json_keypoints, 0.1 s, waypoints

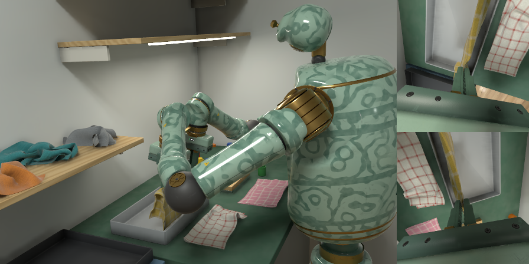R 472 37 156, 20 0 -98, 98 0 20, 7. L 472 200 156, 21 0 -98, -98 0 -21, 2. Base. Camera -107 1129 579, 43 -87 -24, -90 -43 -5
{"right": {"points": [447.2, 37.5, 273.0, 458.6, 37.5, 152.8, 484.8, 37.4, 158.3]}, "left": {"points": [447.5, 200.3, 273.4, 461.5, 199.8, 153.7, 483.0, 199.8, 158.3]}, "base": [0.0, 0.0, 0.000]}

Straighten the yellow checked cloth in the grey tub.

{"right": {"points": [448.2, 38.3, 272.5, 459.1, 38.2, 152.2, 485.4, 38.1, 157.6]}, "left": {"points": [449.3, 200.5, 273.6, 462.7, 200.1, 153.9, 482.3, 200.1, 157.8]}, "base": [0.0, 0.6, 0.000]}
